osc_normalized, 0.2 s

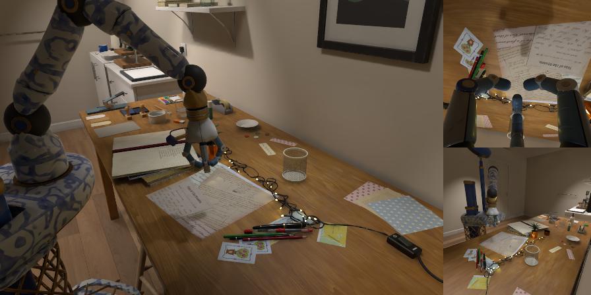R 167 -471 905, -1 -10 -99, 92 39 -5, 24, tips 0 -20 133, 17 10 133, -17 10 133. Camera -615 -768 1349, 87 28 -42, 29 -96 -4

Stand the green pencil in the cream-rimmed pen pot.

[-0.237, -0.196, -0.110, 0.073, -0.007, -0.096, 0.66, 0.000, 0.000, 0.000, 0.000, 0.000, 0.000, 0.000, 0.000, 0.000]
